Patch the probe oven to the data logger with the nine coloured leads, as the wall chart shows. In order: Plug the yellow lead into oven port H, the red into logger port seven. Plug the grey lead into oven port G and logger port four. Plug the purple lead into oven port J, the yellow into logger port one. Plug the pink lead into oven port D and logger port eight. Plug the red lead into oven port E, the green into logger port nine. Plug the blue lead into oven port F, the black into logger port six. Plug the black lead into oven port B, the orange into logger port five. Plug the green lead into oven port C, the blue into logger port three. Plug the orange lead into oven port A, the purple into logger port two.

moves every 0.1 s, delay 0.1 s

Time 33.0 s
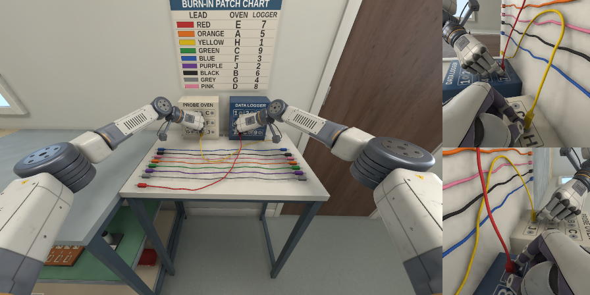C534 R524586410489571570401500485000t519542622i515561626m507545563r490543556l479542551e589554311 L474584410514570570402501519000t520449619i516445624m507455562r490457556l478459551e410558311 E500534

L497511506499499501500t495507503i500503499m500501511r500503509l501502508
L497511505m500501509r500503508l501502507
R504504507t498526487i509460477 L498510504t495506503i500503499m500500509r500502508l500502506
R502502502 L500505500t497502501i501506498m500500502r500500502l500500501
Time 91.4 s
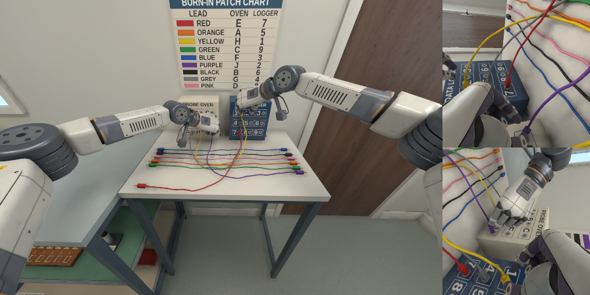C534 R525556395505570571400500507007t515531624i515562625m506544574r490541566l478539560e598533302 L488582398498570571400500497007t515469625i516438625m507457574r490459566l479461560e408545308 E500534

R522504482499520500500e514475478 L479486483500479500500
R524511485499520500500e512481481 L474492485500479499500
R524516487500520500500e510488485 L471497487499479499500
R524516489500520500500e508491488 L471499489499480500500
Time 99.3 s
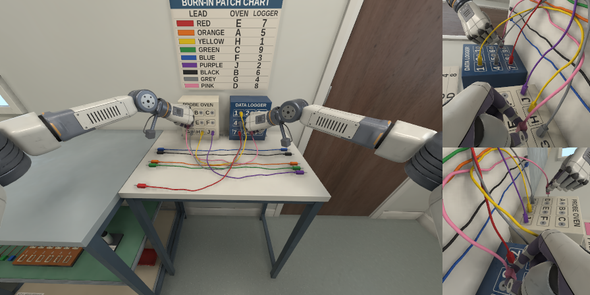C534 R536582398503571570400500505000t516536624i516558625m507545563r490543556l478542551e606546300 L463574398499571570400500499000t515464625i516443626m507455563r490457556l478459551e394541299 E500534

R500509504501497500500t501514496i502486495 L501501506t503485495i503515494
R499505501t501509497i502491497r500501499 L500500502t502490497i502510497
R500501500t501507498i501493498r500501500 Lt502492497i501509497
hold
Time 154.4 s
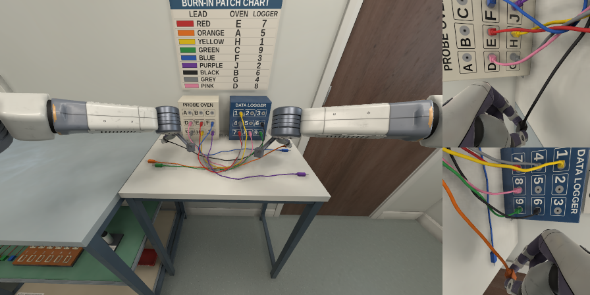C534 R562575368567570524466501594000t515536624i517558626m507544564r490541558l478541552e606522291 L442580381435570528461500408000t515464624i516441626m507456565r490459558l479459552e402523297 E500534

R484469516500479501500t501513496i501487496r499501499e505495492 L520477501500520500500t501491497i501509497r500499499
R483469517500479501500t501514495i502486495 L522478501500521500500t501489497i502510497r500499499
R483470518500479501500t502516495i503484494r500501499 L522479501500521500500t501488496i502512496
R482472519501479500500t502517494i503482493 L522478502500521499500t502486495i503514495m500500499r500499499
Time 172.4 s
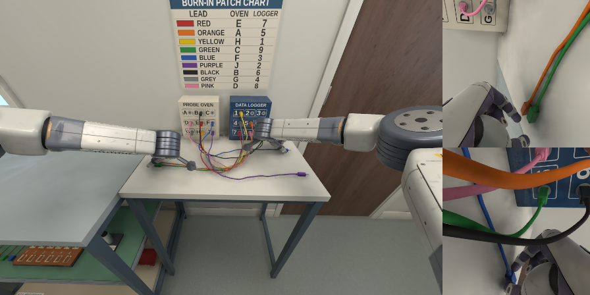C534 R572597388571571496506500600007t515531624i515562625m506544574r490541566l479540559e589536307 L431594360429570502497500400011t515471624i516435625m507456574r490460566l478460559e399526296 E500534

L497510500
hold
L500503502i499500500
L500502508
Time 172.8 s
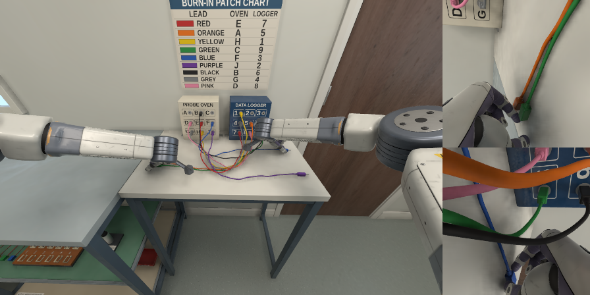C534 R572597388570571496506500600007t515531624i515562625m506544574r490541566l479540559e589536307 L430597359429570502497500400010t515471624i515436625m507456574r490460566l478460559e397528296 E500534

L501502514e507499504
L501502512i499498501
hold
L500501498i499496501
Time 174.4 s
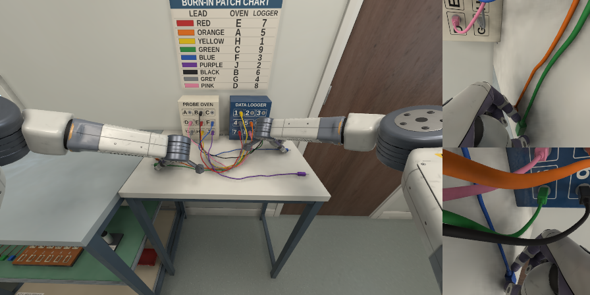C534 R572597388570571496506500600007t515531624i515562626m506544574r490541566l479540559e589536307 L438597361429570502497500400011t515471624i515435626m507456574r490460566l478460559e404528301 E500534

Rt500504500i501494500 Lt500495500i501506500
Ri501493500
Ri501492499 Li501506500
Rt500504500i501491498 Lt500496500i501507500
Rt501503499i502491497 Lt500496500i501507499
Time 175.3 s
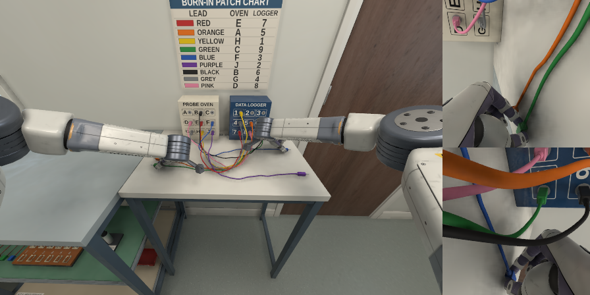C534 R572596389571571496506499600000t515535624i516557626m506544572r490541564l478540558e589536307 L438597361429570502497500400002t515466625i516442626m506456574r490460566l478460559e404528301 E500534

Ri501480492m500500497r500500497l501501498 Lt501491497i502511496m500500497r500500497l501500497
R499504500m500500497r500500497l500500498 L500499501t501493498i502509497m500500497r500500497
R499499499t503515495m500500497r500500497l500500498 L500493501m500500497l500500498
R500491498499499500500 L500484500500501500500i501508497m500500497r500500497l500500498e498489494
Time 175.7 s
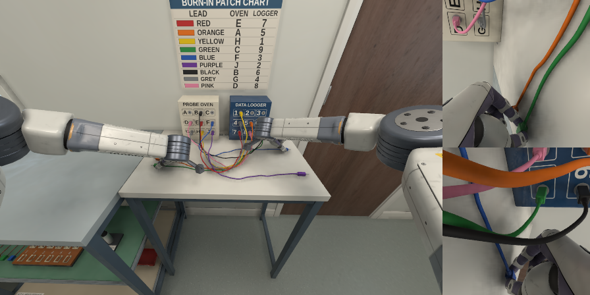C534 R572596389571571496506499600000t514536624i517557626m506544568r490540561l479540555e589536307 L438597361429570502497500400001t515466624i516443626m507456570r490460562l479460556e404528301 E500534

R501482496500492500500t503513496i502483494m500500497r500501497l500501498 L501474499500507500500m500500497l500500498
R500476493500485500500t503508498i502489497m500500497l500501498 L502468499500514500500m500500497r500499497l500499498
R500474490500481500500t502507498i501491497 L504466500500518499500m500500497l500499498
R499474489500480500500m500501498r500501499l500501499 L508466503500520499500
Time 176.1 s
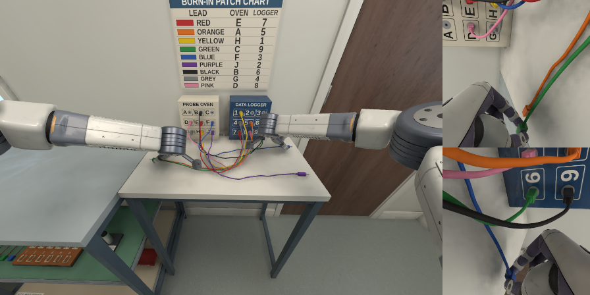C534 R572591387571571503496500600001t515535624i516556626m506544565r490541557l479541552e594532303 L438588361429570508488500401001t515466624i516443626m507456566r490460559l479460553e400523296 E500534

R498475488500480500500t501509497e527486476 L514469508500520500500m500499498r500499499l500499499e489489485
R496475488500481500500r499502499 L520473512500519500500t501491497i501509497e496490491
R493475490500481501500 L523476514500518500500t501492498i501508498r499499499e500492495
R491475493500481501500t501508498 L524479515500519500500t501490497i501510497r499499499
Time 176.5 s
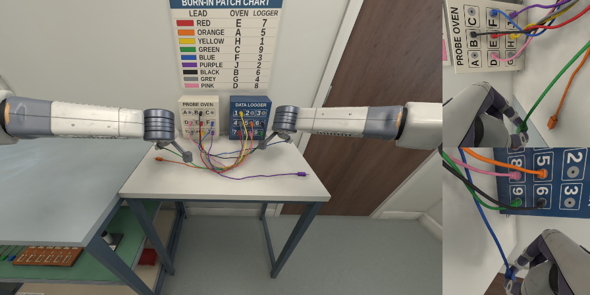C534 R571580383568570522469500595002t516534624i516557626m506545563r490542556l478542551e605527294 L444576364435571527461499408002t515466624i516443626m507455564r490458557l478459552e396519290 E500534

R489475496500480500500 L525480516500520500500t501489496i502512496m500500499l500500499
R488476497500480500500 L525480516500519499500t502487496i503514495r500499499
R488476498499480500500 L525479516500519499500t502486495i503515494
R488476498499480500500t501511497i502490497 L525480516500519500500t502484494i503517493
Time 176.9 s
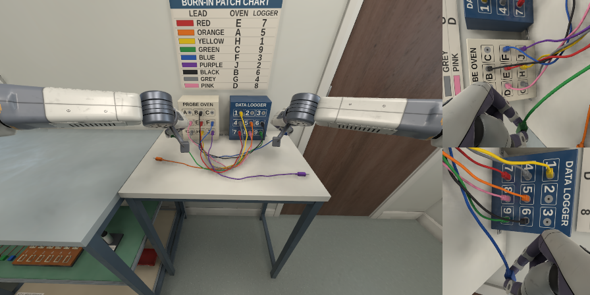C534 R566570382559570540444500583002t516534624i516556626m506545563r490543556l478542551e612525287 L454567371444571543438499421001t515465624i516443626m507455563r490457556l478458551e396518289 E500534

R488476499500480500500t501512496i502488496 L525480516501520500500t502483494i502517493e504498502
R487477500500480500500t501514495i502486495 L525480516501520499500e505498503
R486478501500481500500t501515495i502484494 L526481516500519499500
R485480503500481501500t501516494i503482493 L526484517500519500500
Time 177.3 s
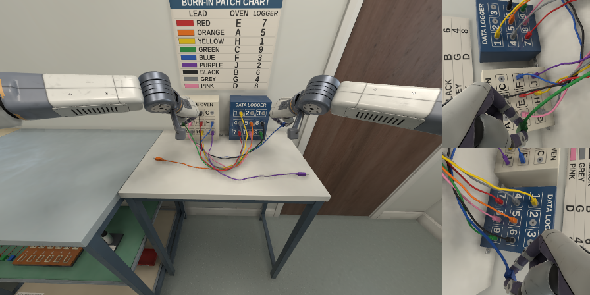C534 R561561382546571554423501564001t516535624i516557626m506545563r490543556l478542551e615524283 L465559378458571557419500441001t515465624i517444626m507455563r490457556l478458551e398517290 E500534

R484488508500480501500t501514495i503484494 L528491518500519500500
R483497513500480500500t501516494i503482493 L529498519500520499500
R485506518500480500500e494511513 L528507518500519499500
R488510521500480500500 L526512519501519500500
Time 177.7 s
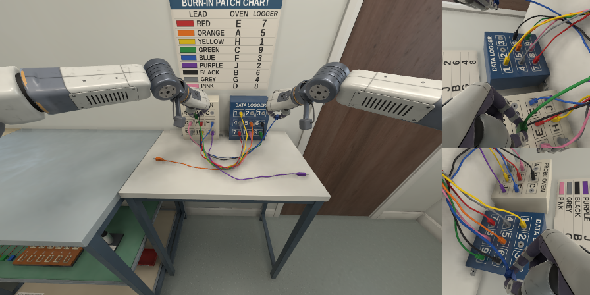C534 R553556385529571564409500541001t516535624i516557626m506545563r490543556l478542551e615526284 L477555385474571565407500464001t515465624i516444626m507455563r490457556l478458551e402520296 E500534

R493510522500480500500 L522514520501520500500
R497510521500480500500 L518513521500520500500
R499508519500480500500 L511510522500519500500
R500506516500481500500 L506508520501518500500
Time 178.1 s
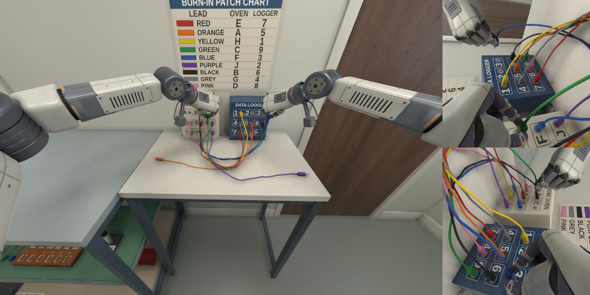C534 R549559393511571569401500515001t515535624i516557626m506545563r490543556l478542551e612534291 L487559393493571570401500490001t515465624i516444626m507455563r490457556l478458551e407530303 E500534

R500503513501487500500 L502506517501512500500
R499502509t502514495i503484494 L501504512
Rt501509497i502489496l500500499 L501501506t503486496i502514495
R500500501t501507498i502491497 Lt502491497i501509497
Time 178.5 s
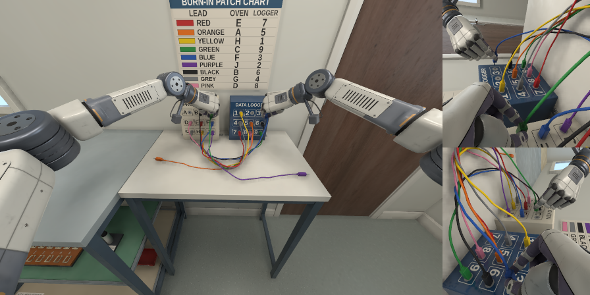C534 R549561399498571571400500497001t515535624i516557626m506545563r490543556l478542551e608540296 L489562400505571570400500507001t515465624i516444626m507455563r490457556l478458551e412539308 E500534

Ri501491497 L500499500t502493498i501507498
Rl501500501
Lm500500501
R500500501 L500499501500501500500l501500501
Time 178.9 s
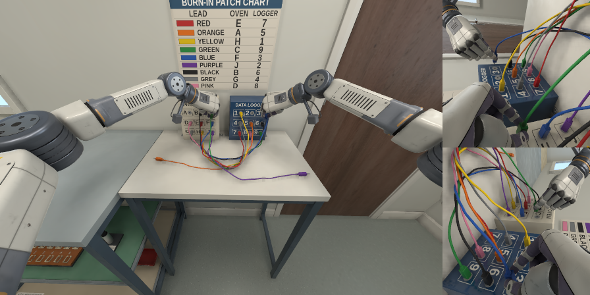C534 R549561399498571571400500497002t516534624i516557626m506545563r489543556l478542551e608540297 L489562401505571571400500507002t516465624i516443626m507455563r490457556l478458551e413539308 E500534

R499501503 L499499503e502498500
R499502506 L499500505
R499502506 L499500506
R500501506 L500500505
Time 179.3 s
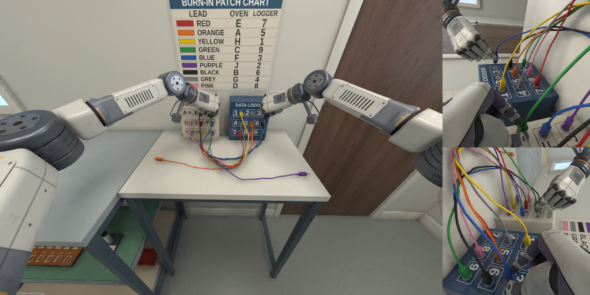C534 R548562401498571571400500497002t516534624i516557626m506545563r489543556l478542551e607541298 L489562402505571571400500508002t516465624i516443626m507455564r490457556l478458551e414539309 E500534

R500501504 L501500504
R500500504 L501499504
R500500503 L500500504
R500500503
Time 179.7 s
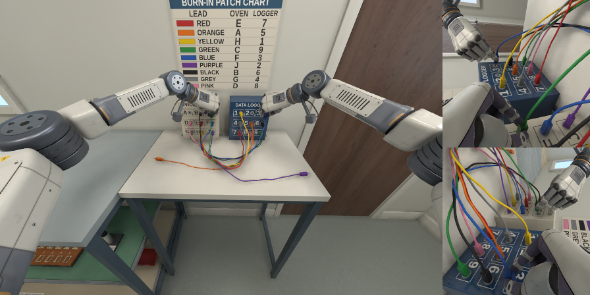C534 R548562402498571571400500497002t516534624i516557626m506545563r489543556l478542551e605541299 L489562404505571571400500508002t517465624i516443626m507455564r490457556l478458551e415539310 E500534

Lt499491497i501510496
L500501502t500489497i502512496m500500499
Rt500510497i502490497 Lt500487496i502513495
Rt500512496i502488496 Lt500486495i502515494
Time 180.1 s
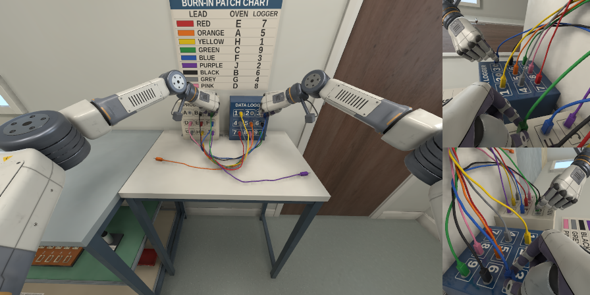C534 R548562403498571571400500497002t516534624i516557626m506545563r489543556l478542551e605541300 L489562404505571571400500508001t517465624i516443626m507455564r490457556l478458551e416539310 E500534

Rt500516495i503483494 L499501502t501481493i503520492
R501500503t501525490i504474488m500500501r500499500 L499501503t502471487i506529486m500500501
R501499504500499500500t503532485i507467482 L498501505t502469485i506532483
R501500505 L498501506500501500500t502469485m499500500
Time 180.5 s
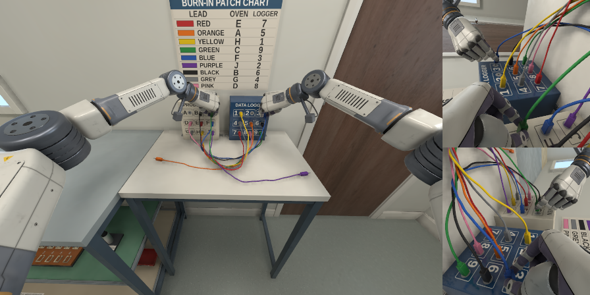C534 R548562403498571571400500497000t516536624i517556626m506545563r490543556l478542551e605541300 L489562404505571571400500508000t517464624i517443626m507455563r490457556l478458551e416539310 E500534

R501501507500498500500i506466482m500500499r500501499 L498502507m500500499
R502502508t503532485 L498503509500501500500i506533482l500500499
R502502508500498500500l500500499 L498503509500502500500
R502501507e495498503 L498502507
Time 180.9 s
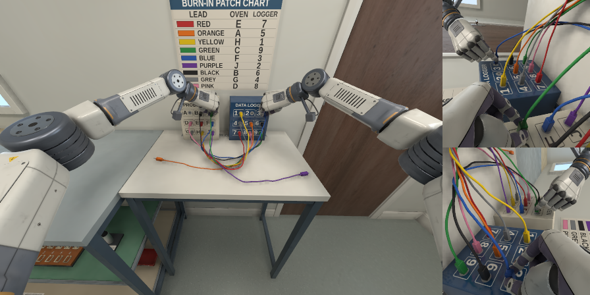C534 R549561405496571571400500495000t516536624i516556626m506545563r490543556l478542551e603542301 L489562406506571570400500509000t517463624i517443626m507455563r490457556l478458551e417540311 E500534

hold
hold
hold
R502503504t500516494i503481493 L498503505t501484494i503518493
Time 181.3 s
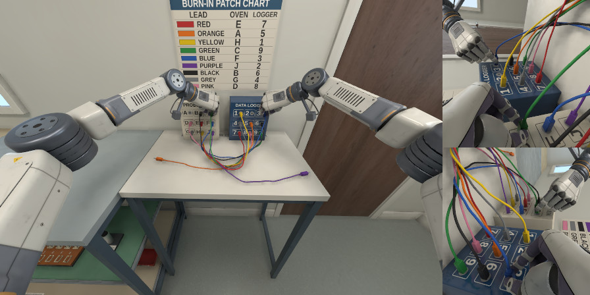C534 R549561405495571571400500493000t517537624i516557626m507545563r490543556l478542550e602541302 L489562406508571570401500511000t517463624i516443626m507455563r490457556l478458551e418541312 E500534

R501503502t499500500i500499500 L498503503t500499500i500501500
R501503499500501500500t500498500i500502500 L499503500500499500500t500502500i499498500
R500502496500502500500t500496500i500503499 L500503496500498500500t500504500i499497499
R499502493t500493500i499507499m500500502r500499502l500499501 L501503492t499506500i499495499m500500502r500501502l500501501
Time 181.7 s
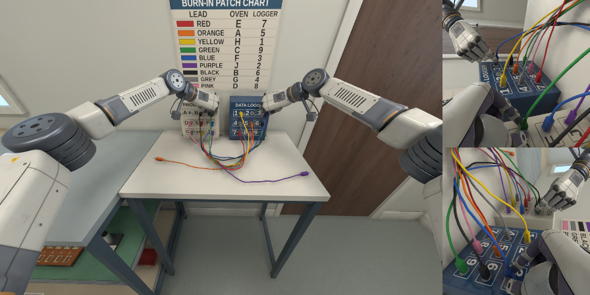C534 R549562404496571571400500494002t516535624i515559627m507545563r490543556l478542550e603541301 L489562406507571570401500510002t517465624i517441627m507455563r490457556l478458551e417541311 E500534

R499501490500501500500t499494500i499507498m500501504r500498505l501498505 L502502489500499500500t499505500i499495499m500503504r500500504l501502505
R499500490500501500500t499498500i499504499m500499504r500499504l501499504 L502501489500499500500t499502501i499497500m500501505r500501503l500501504
R499500491500502500500i500499500m500498507r500497504l501498504 L502502491500499500500t499500500m500502505r500502506l501502504
R499501495r500498504l500499504 L502501495500499500500i500501500m499500507r500502505l501501504
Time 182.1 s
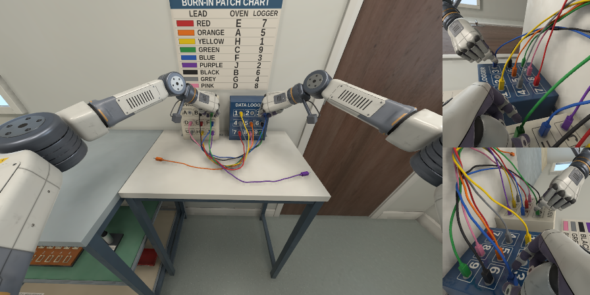C534 R549562401497570571400500496012t516529624i515565625m507545566r490542560l478540554e607541298 L489563402506571571400500508009t516470624i516436625m507457566r490458559l478460554e414540309 E500534

Rm500501504 L500500498t499500500r500501505l501500504
Rm500500502l500501503 Lm500499504r500500502
Rm500500502r500500502l501500502 Lr500500502
Lr500500501l500500501
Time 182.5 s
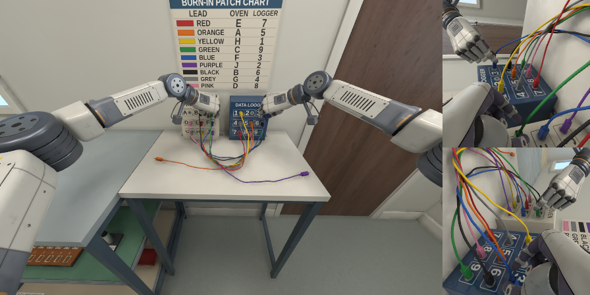C534 R549562400498571571400500497009t515530624i515563626m507544572r490540564l478539559e608541297 L489563400505571571400500507009t515470624i516436625m506457573r490460565l479461559e412539308 E500534

Rt500503501i501494500m499500502r500501502 Lt500495500i500505500
hold
Rt500504500i501494500m500500501 Lt500495500i500505500
Rt499505500 Lt500496500i501504500
Rt500505499i501496499 Lt500493498i501508498r500500499l500500499
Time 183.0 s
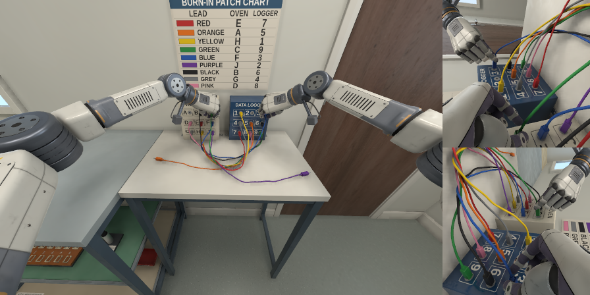C534 R548562400498571571400500497003t516533625i516558626m506543574r490540566l479539560e608541297 L489563400505571571400500507002t515466624i516441626m507457574r490460566l479461560e412539308 E500534

Rt501511497i502489496m500500497r500500498l500501498 Lt501483494i503517493m500500497r500500497l500500497
Rt500502500i499500500m499500500r500499500l500501500 Lt502479492i503520491l501500497
Rt500502499i500498499 Lt501488496i502511496m500500497r500500497
R500500500t500506498i500494498m500500499r500500499l500500499 L500500500i500511496m500500497r500500497l501499498
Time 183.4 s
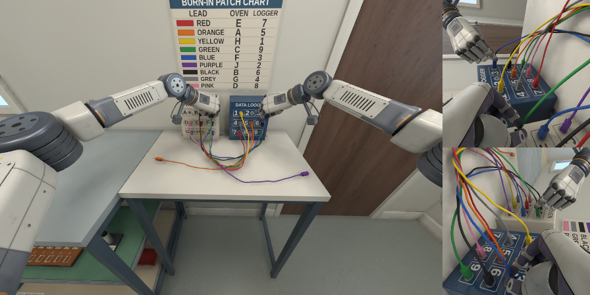C534 R548562400498571571400500497000t515537624i517555625m506544573r490540565l479540559e608541297 L489563401505571571400500507000t516461624i518446624m507456572r490460564l479461557e412539308 E500534

R501500503500499500500t501508497i502492497m501500497r500500497l501500497 L500500503t501492497i498506497m500500497l501499498
R501500505 L500499506500501500500t502494498i500505498m500500497r500500497l500500498
R501500507500499500500i501492498m500500497r500500497l501500498 L499499508i500505498m500500497l500500498
R502501508500499500500t500509497i501491497m500500497r500500497l500500498 L499500510500501500500t502493498i500506498m500500497r500499497l500500498
